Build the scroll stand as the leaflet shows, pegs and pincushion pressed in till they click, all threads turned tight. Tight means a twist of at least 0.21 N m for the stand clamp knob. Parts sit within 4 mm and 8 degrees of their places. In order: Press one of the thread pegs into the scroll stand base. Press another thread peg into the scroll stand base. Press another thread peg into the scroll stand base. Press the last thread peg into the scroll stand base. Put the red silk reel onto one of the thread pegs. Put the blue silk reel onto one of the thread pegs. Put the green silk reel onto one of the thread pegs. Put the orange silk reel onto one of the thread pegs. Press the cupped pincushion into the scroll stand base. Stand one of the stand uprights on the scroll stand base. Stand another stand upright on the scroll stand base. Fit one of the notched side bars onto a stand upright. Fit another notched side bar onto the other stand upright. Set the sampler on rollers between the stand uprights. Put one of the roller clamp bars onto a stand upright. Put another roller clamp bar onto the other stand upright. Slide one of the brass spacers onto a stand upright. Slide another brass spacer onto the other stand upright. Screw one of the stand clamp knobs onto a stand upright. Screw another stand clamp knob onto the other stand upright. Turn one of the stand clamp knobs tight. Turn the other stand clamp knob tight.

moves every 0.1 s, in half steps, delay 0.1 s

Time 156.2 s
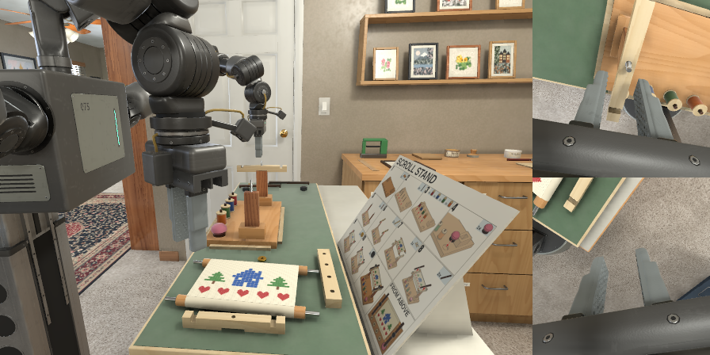C514 R479543341499600500570501429030e440459297 L496542513501600500494500400028e448458551

R514554533498536499500 L418480561500492503500e420484558
R516554531500536500500 L415484562502490501500e414482553
R515556528501536498500e543538515 L417486559502490501500e414494556
R514556527501536498500e541542513 L426486551499492502500e425508549
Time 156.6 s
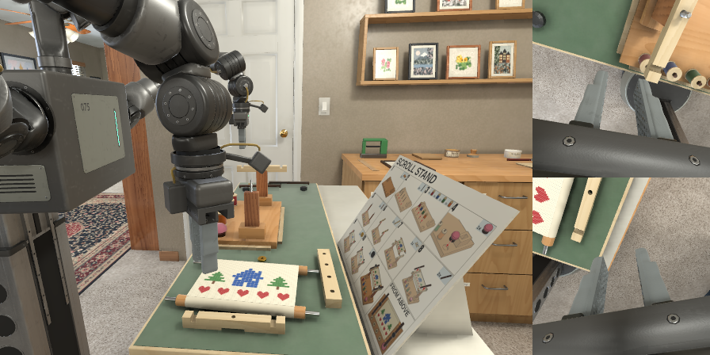C514 R482555347499600499549500413030e449463301 L480537526501600500501500400028e432455563

R513554529501536498500 L439488542499494502500
R516554531500536500500 L456492531502496501500
R514554530500536500500 L473496519502498501500
R515556528500536500500e539548519 L489500509
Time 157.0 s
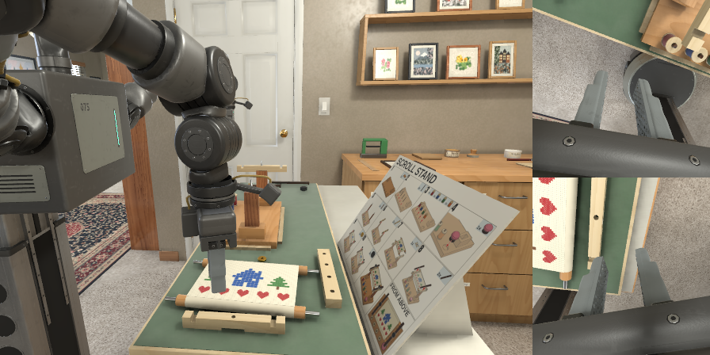C514 R485566353499600500525500403030e458471305 L467534535501600500505500400028e419457572

R514556527501536498500e534554515 L496500502
R512548526501530498500
R510538522501526498500
R506526515500518500500
